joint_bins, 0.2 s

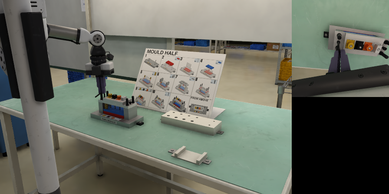R joints -66 103 98 116 80 76 -59, 675 61 123, 0 -4 -100, 19 -98 4, 4. Torso joints 662. Base. Camera -283 -599 452, 86 41 -30, 42 -91 -2

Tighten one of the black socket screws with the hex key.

126 124 126 124 128 135 210 9 128 128 128 128
